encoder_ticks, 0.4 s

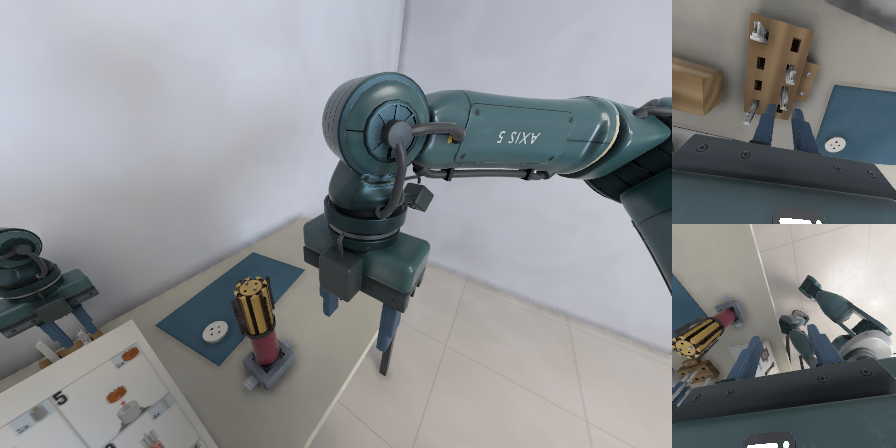R joints 117 29 -83 122 -59 94 141, 287 -63 304, 0 1 -100, -71 -70 -1, 64. L joints 113 67 -124 86 -80 77 -115, 471 447 124, 0 0 -100, 76 -65 0, 24. Torso joints 316. Base. Head -9 29. Camera 119 -14 530, 86 -13 -49, -15 -99 0
3377,2381,1107,3438,1373,3114,3650,64,3329,2806,634,3025,1137,2927,737,24,316,0,0,2048,1949,2383

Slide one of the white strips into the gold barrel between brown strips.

3378,2381,1108,3437,1374,3115,3650,64,3262,2806,667,3020,1115,2897,741,24,316,0,0,2048,1949,2383
